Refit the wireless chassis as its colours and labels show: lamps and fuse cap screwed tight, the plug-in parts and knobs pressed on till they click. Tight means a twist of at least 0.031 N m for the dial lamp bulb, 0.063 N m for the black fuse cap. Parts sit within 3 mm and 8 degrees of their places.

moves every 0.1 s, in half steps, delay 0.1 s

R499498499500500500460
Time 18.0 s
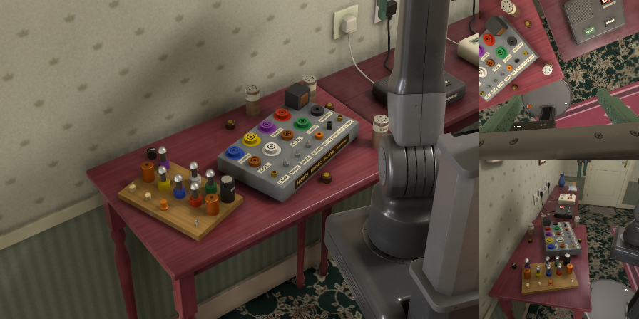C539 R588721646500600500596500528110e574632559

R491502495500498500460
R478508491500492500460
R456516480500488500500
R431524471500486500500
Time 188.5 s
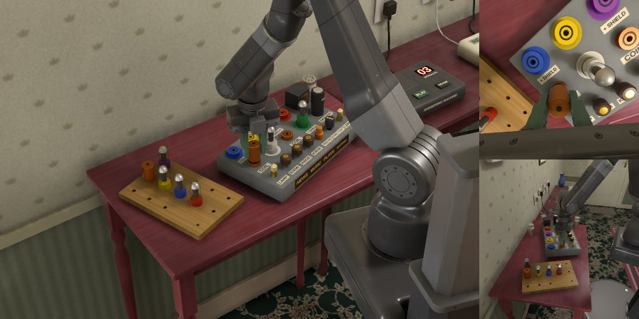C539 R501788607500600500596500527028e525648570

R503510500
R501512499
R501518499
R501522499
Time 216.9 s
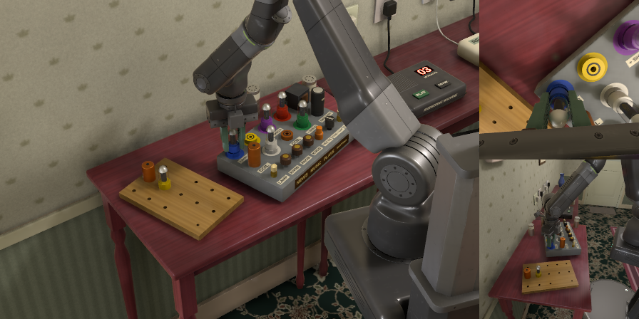C539 R489790618500600500597500525026e519654576

R501516499500500500500
R501520499
R501526499
R503528500
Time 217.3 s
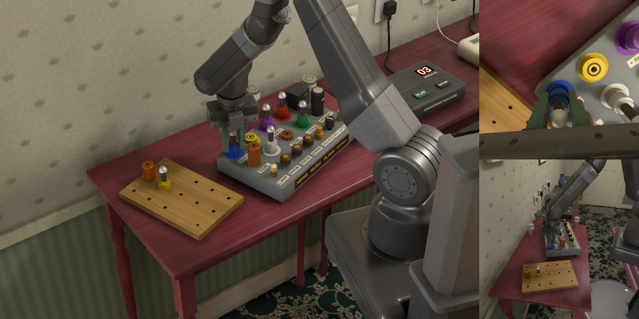C539 R489791618499600500597501526026e518655576

R503534500
R503538500
R500502500
hold
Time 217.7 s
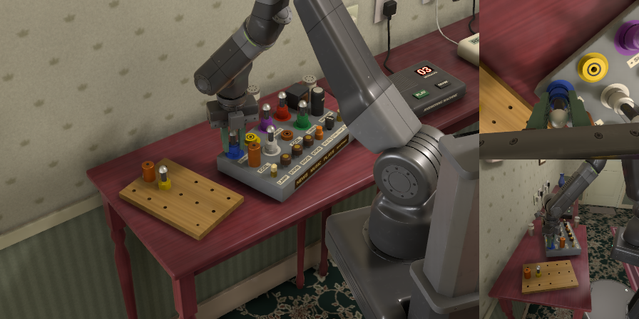C539 R489791618499600500597501526026e519655576

hold
hold
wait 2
R503500500
hold
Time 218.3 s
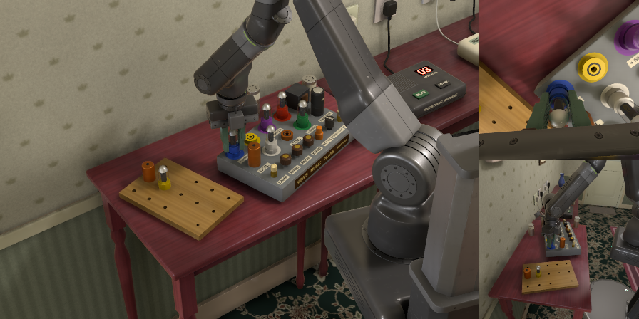C539 R489791618499600500597501526026e519655576

hold
R501498499501500499512
hold
hold
hold
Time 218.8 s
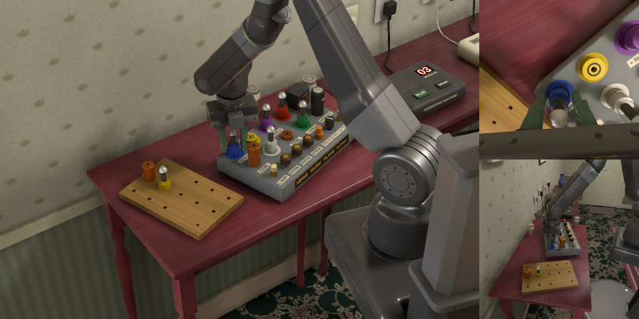C539 R489791618500600500597500526038e519654576

hold
hold
hold
R503484500
R503466500
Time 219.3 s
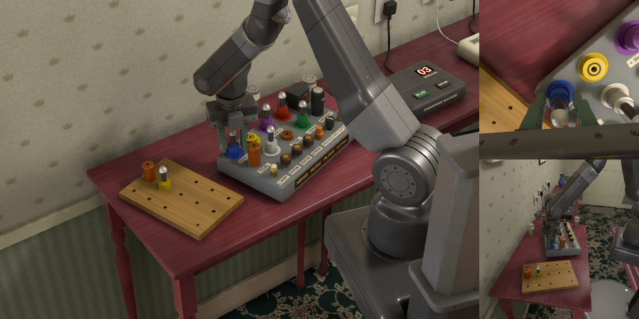C539 R489790618500600500597500526038e519654575

R501440499500500500500
R500422497
R496424496
R484442491
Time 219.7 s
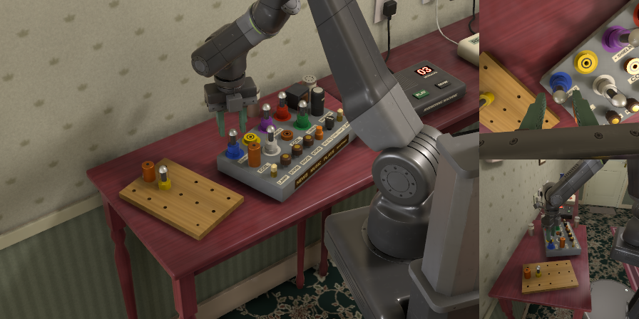C539 R488775617500600500597500526038e527647569

R455470477
R428492465
R414510457
R411520455500498500500
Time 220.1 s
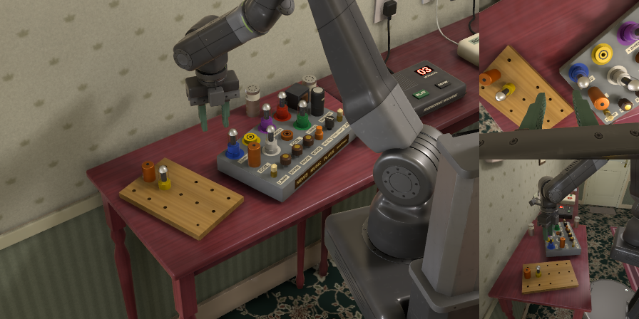C539 R474772611501600501597499525038e521648565

R411526455
R411530457
R421536461
R435540467499500501500
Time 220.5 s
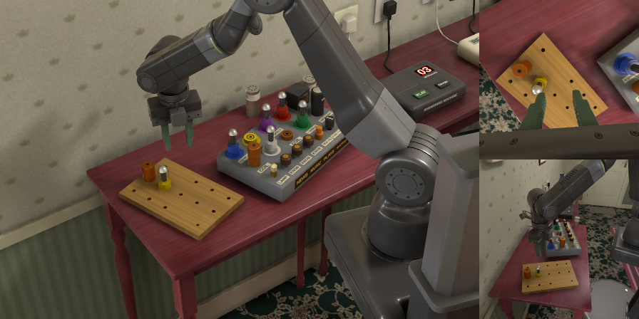C539 R455779601501600501596499526038e508656561

R460534479
R481526491
R496512499
hold
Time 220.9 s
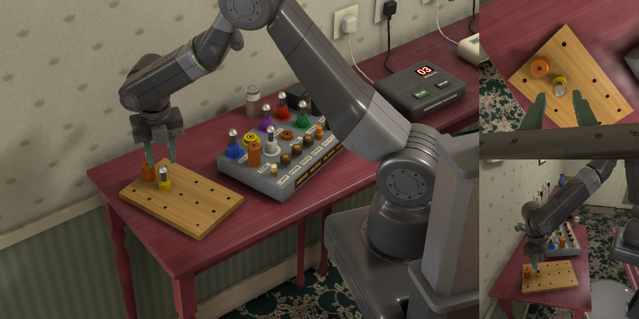C539 R448785598501600500596499526038e503661561

hold
R503498497
hold
hold
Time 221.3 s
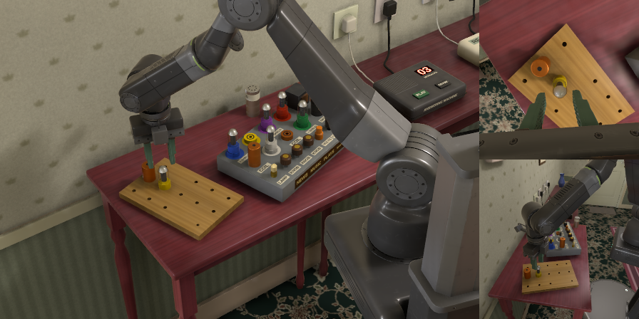C539 R448785598501600500596499526038e503661561

R504508501
R504522501
R506540500
R503552500
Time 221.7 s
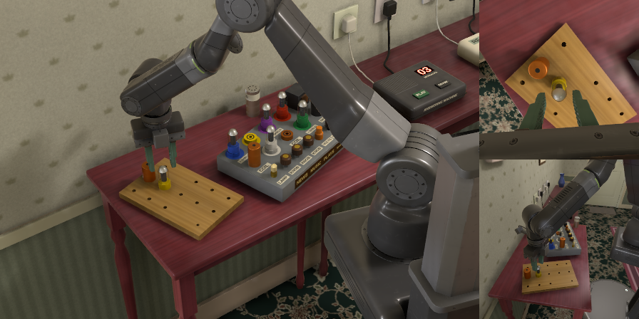C539 R449790598501600500596499526038e500663562

R503554500
R501544499
R501530499
R501518499
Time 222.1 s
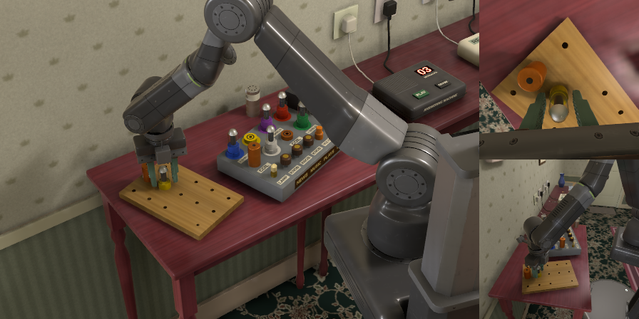C539 R449800598501600500596499526038e496669564

hold
hold
R503498500500498500480
hold
